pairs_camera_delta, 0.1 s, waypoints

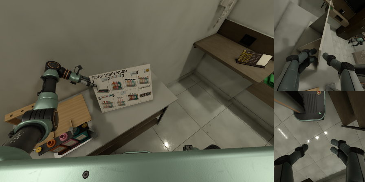R 299 391 614, 0 56 83, -5 -83 56, 60, tips 0 -39 145, 12 38 146, -12 38 146. L -288 -44 719, 79 33 51, 40 35 -85, 15, tips 0 17 145, 12 -15 147, -12 -15 147. Base. Camera 1580, 0 -56 -83

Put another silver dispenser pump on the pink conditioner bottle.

R: position x=+0 y=+0 z=-1 rotation rx=+0.0 ry=-0.1 rz=-0.2 grip=+1 thumb thumb_x=+0 thumb_y=+0 thumb_z=+0 index index_x=+0 index_y=+1 index_z=+0 middle middle_x=+0 middle_y=+1 middle_z=+0 | L: rotation rx=+0.8 ry=-0.2 rz=+0.1 grip=-8 thumb thumb_x=+0 thumb_y=-4 thumb_z=+0 index index_x=+0 index_y=+5 index_z=+0 middle middle_x=+0 middle_y=+5 middle_z=+0 | base forward=+0 left=+0 turn_left=+0.0
